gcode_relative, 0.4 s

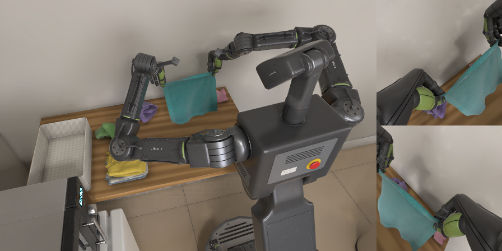R 499 66 1181, 9 17 -98, 95 27 14, 1, tips 13 38 125, 21 54 126, 4 53 127, -13 47 122, -28 49 110. L 494 287 1181, 9 -17 -98, -96 25 -13, 0, tips 14 -40 125, 20 -52 126, 4 -51 126, -13 -47 122, -28 -49 110. Base. Camera -444 442 1863, 68 -19 -71, -29 -95 -3

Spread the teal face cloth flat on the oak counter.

T1 G91 G1 X38.0 Y2.9 Z-10.9 A0.0 B0.0 C0.0 S0.0
T2 G91 G1 X38.2 Y3.5 Z-10.5
